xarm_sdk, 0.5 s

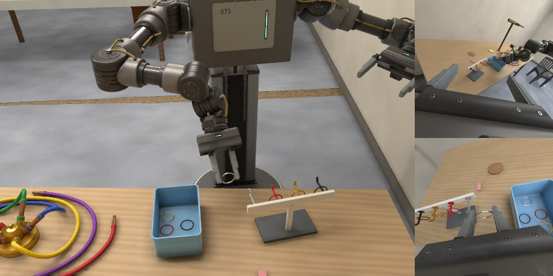R 657 -132 156, 76 13 -64, 10 -99 -8, 37. L 534 298 327, 54 -80 -24, -80 -58 12, 110. Camera 1360 -221 786, -81 5 -58, 9 99 -5
right.set_servo_cartesian([657.0, -132.0, 156.1, -172.8, -49.6, 0.3])
right.set_gripper_position(284)
left.set_servo_cartesian([533.5, 298.3, 326.9, 154.0, -74.3, -29.0])
left.set_gripper_position(850)

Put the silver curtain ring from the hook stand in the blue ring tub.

right.set_servo_cartesian([683.6, -252.8, 131.9, -180.4, -35.2, 6.2])
right.set_gripper_position(205)
left.set_servo_cartesian([533.3, 297.6, 327.3, 154.2, -74.3, -29.2])
